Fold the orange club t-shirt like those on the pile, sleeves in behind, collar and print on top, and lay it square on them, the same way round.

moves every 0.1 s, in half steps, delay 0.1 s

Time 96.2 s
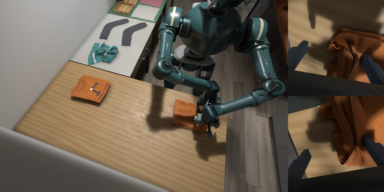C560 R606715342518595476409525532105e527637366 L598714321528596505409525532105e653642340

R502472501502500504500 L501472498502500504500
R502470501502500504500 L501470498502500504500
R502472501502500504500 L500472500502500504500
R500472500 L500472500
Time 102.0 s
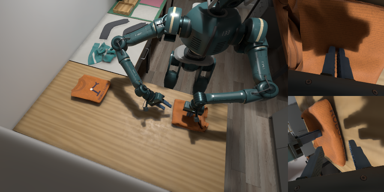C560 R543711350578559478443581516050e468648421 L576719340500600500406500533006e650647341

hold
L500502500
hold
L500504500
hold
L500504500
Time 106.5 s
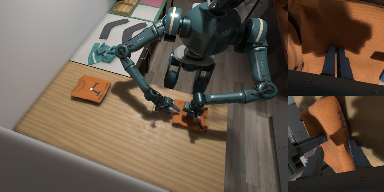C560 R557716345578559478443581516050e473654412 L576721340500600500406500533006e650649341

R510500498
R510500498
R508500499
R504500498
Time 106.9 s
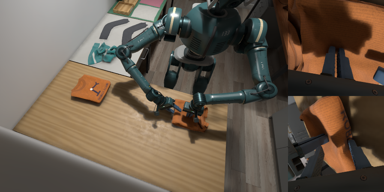C560 R559716345578559478443581516050e474654411 L576721340500600500406500533006e650649341

hold
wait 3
R500500500501502498495
R500500500500502497490
hold
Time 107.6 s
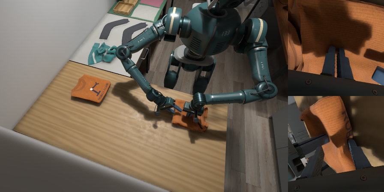C560 R559716345578559478443581516047e474655410 L576721340500600500406500533006e650649341

hold
hold
R500500500500500500495
hold
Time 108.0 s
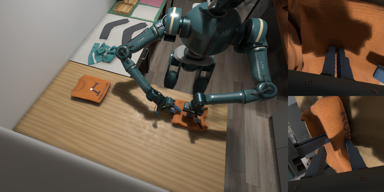C560 R559716345578558477444581516040e474655411 L576721340500600500406500533006e650649341

hold
hold
R500500500500500500495
hold
hold
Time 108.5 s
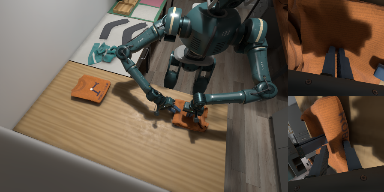C560 R559716345578558477444581516030e474655411 L576721340500600500406500533006e650649341

hold
R500500500500500500495
hold
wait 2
R500500500500500500496
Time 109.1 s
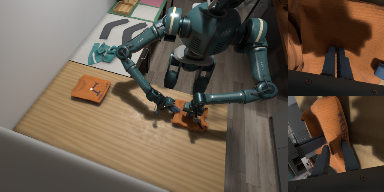C560 R559716345578558477444581516025e474655411 L576721340500600500406500533006e650649341

hold
R498502499500500500497
hold
R500500500
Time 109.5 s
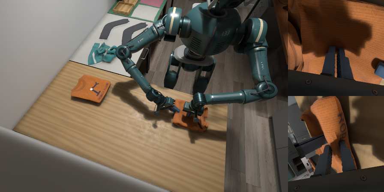C560 R559716345578558477444581516018e474655411 L576721340500600500406500533006e650649341

hold
R500500500500500500497
hold
hold
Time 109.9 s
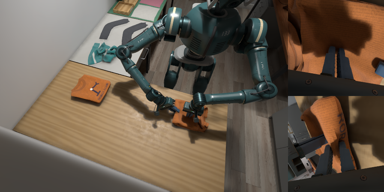C560 R559716345578558477444581516015e474655411 L576721340500600500406500533006e650649341

hold
R500500500500500500495
hold
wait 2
R499502502500500500497
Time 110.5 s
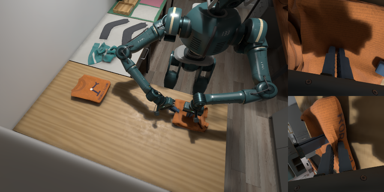C560 R559716345578558477444581516010e474655411 L576721340500600500406500533006e650649341

R497502500
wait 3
R499500502
hold
hold
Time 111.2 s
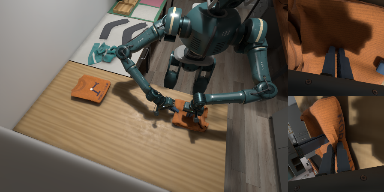C560 R559717345578558477444581516006e474655411 L576721340500600500406500533006e650649341

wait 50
L500492500500498500503
L500482500498498499506
L503474500
L504470501500500500505
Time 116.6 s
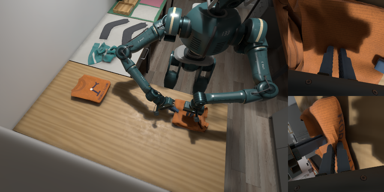C560 R559717345578558477444581516006e474655411 L576719340500600500405500533012e650648341

L507470498
R500502500 L508470496500500500508
L513474497
R500500500 L520478498500500500512
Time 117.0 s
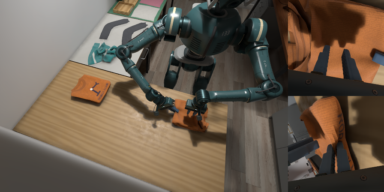C560 R559717345578558477444581516006e474655411 L578712340500600500405500533025e652645340

L531482495
L539484494500498500512
L544488495
L542492494501498498505
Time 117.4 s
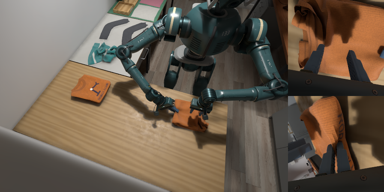C560 R559717345578558477444581516006e474655411 L585708338500600500405500532045e659642340

L538498492501496498500
L531504495500496500500
L527508496500496500500
L524510497500498500504
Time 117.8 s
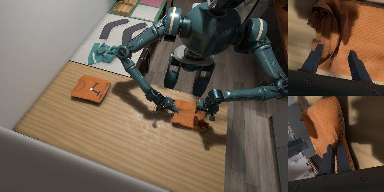C560 R559717345578558477444581516006e474655411 L592708337500600500404500530050e666641341

L518512497500498500500
L514512499500498500500
L508508499500498500500
hold
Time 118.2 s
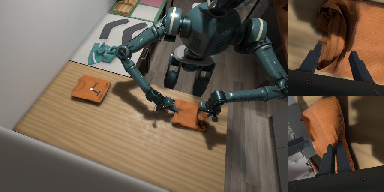C560 R559717345578558477444581516006e474655411 L596710337500600500404500528054e670642342

hold
hold
L497500500500500500492
L492498501
L489498501
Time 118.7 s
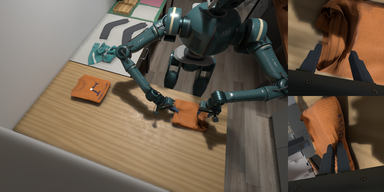C560 R559717345578558477444581516006e474655411 L596711337500600500404500528054e671642342

L487498503
L489498504500500500490
L489500504
L487500503
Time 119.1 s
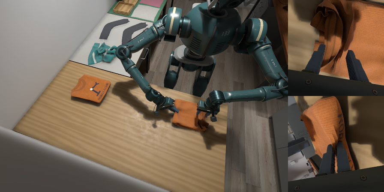C560 R559717345578558477444581516006e474655411 L594710337500600500404500528042e668642342

L487500503
L487498503
L489498504500500500489
L490500502
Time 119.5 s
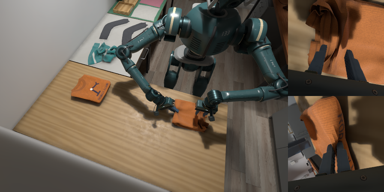C560 R559717345578558477444581516006e474655411 L591710338500600500404500528036e666643341

L489500501
L487500503
L489500504
L489500504
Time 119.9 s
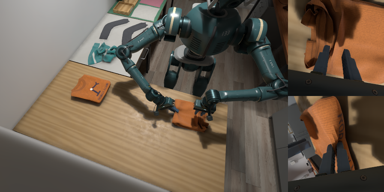C560 R559717345578558477444581516006e474655411 L589710338500600500404500528025e664643341

L489500501500500500491
L487500503
L489502504
L489502504
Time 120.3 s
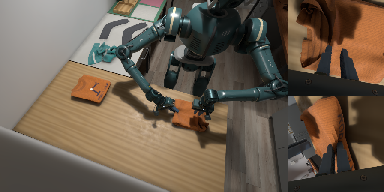C560 R559717345578558477444581516006e474655411 L586710339500600500404500528016e661643341

L490502502
L490502502500500500493
L490506502
L490508502
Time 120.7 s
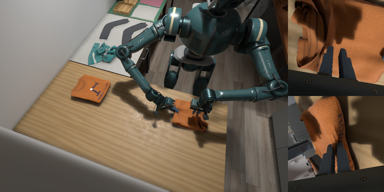C560 R559717345578558477444581516006e474655411 L584710340500600500404500528008e659644340

L492508504
L493508502
L493510502
L493510502500500500503
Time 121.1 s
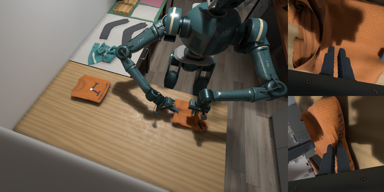C560 R559717345578558477444581516006e474655411 L582712340500600500404500528009e657645340

L493510502500500500503
L496510502500500500496
L497512500
L500512500
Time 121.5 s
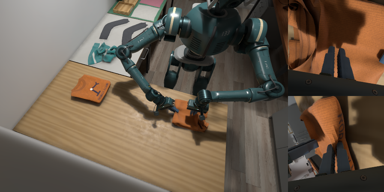C560 R559717345578558477444581516006e474655411 L581714341500600500404500528008e656646341

L500512500
L501512498
L501512498
L503510500
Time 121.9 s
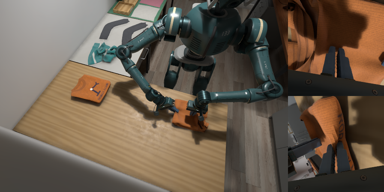C560 R559717345578558477444581516006e474655411 L581717340500600500404500528005e655647341

L504510501
L506510500
L507506498
L508504496
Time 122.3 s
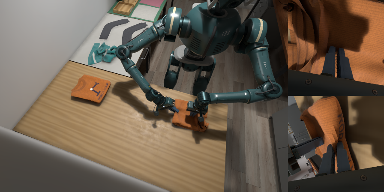C560 R559717345578558477444581516006e474655411 L581719340500600500404500528005e656648341

L510502498
L511502496
L511502496
L513502497e508492499
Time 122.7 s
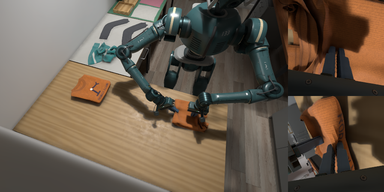C560 R559717345578558477444581516006e474655411 L583719340500600500404500528005e658648341

L513502497
L513502497
L511502499
L510502498
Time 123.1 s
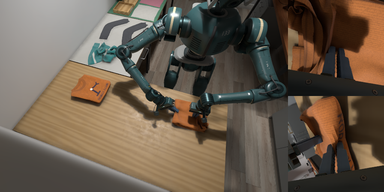C560 R559717345578558477444581516006e474655411 L586720339500600500404500528005e660647341

L511502496
L513502497
L513502497
L513502497
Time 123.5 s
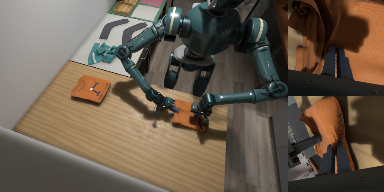C560 R559717345578558477444581516006e474655411 L588720339500600500404500528005e662647342

L511502496
L511500496
L513500497
L513500497
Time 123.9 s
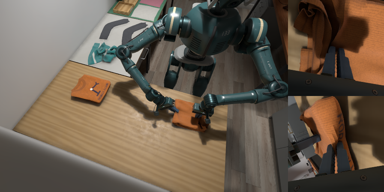C560 R559717345578558477444581516006e474655411 L590720338500600500404500528005e664647342

L513502497
L511502496
L511502496
L511500496
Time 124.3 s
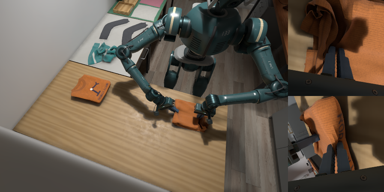C560 R559717345578558477444581516006e474655411 L593720337500600500404500528006e667647342

L513500497
L513500497
L513502497
L511500496
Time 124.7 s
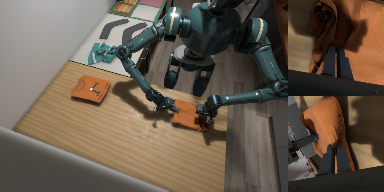C560 R559717345578558477444581516006e474655411 L596720337500600500404500528006e669647343

L511500496
L510500498
L510500498
L513500497
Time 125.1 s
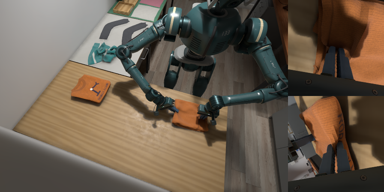C560 R559717345578558477444581516006e474655411 L598721336500600500404500528005e671646343

L513500497
L511500496
L511502496
L511500496
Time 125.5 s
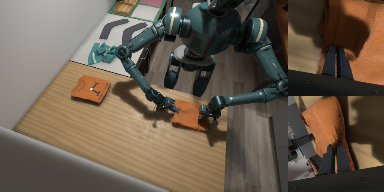C560 R559717345578558477444581516006e474655411 L600721335500600500404500528005e673646344

L511500499
L510500498
L511500496
L513500497
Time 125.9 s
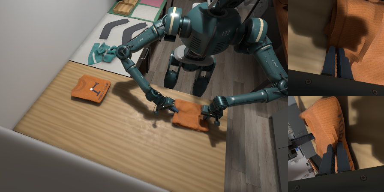C560 R559717345578558477444581516006e474655411 L603721335500600500404500528005e675646344

L511500499
L510502498
L511502496
L513500497
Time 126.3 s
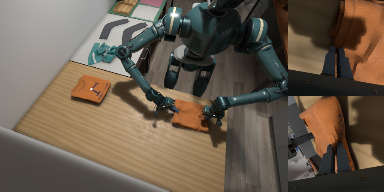C560 R559717345578558477444581516006e474655411 L605721334500600500404500528005e677645345

L513500497
L511500496
L511500496
L513500497
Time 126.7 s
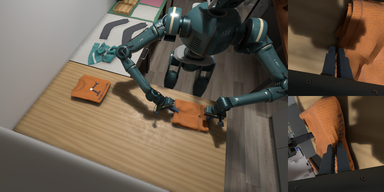C560 R559717345578558477444581516006e474655411 L607721333500600500404500528005e680645346

L513500497
L511500496
L510500498
L511500496
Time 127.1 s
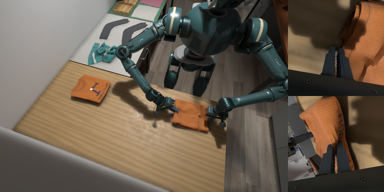C560 R559717345578558477444581516006e474655411 L610721332500600500404500528005e682645346

L513498497
L511498496
L510496498
L510496498
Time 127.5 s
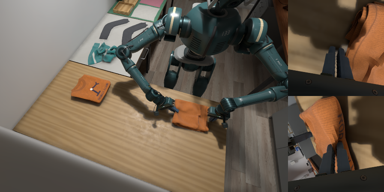C560 R559717345578558477444581516006e474655411 L612721332500600500404500528005e684644347

L508494496
L508492496
L507490498
L504490498
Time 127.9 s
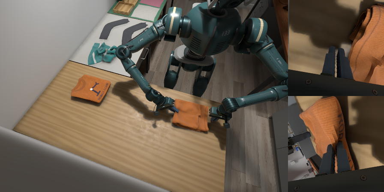C560 R559717345578558477444581516006e474655411 L614719331500600500404500528005e685644348

L503488497
L501488498
L500488500
L500488500
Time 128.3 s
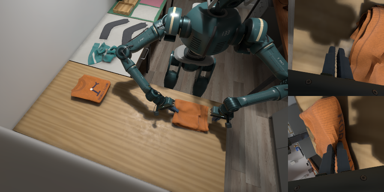C560 R559717345578558477444581516006e474655411 L615717331500600500404500528005e686642348

L500488500
L500488500
L500488500
L500488500
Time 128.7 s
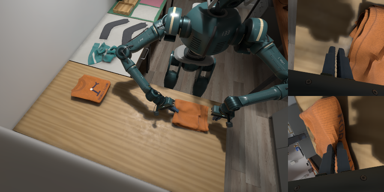C560 R559717345578558477444581516006e474655411 L615714331500600500404500528005e687641348

L498490499
L498488499
L498488499
L500488500e501488498
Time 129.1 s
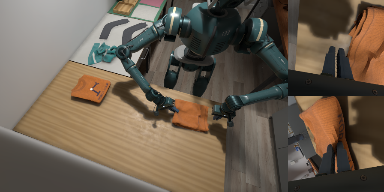C560 R559717345578558477444581516006e474655411 L615712331500600500404500528005e687640348

L499490502
L497488500
L498488499
L498488499
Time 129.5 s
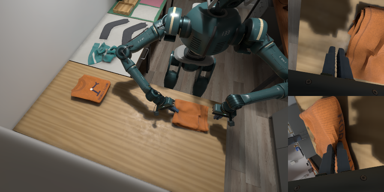C560 R559717345578558477444581516006e474655411 L614710331500600500404500528005e687639348

L499490502
L499490502
L498490499
L498492499
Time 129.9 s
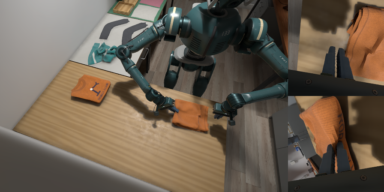C560 R559717345578558477444581516006e474655411 L614707331500600500404500528005e687638347

hold
hold
hold
R500496500503498503500 L504496498500500500505
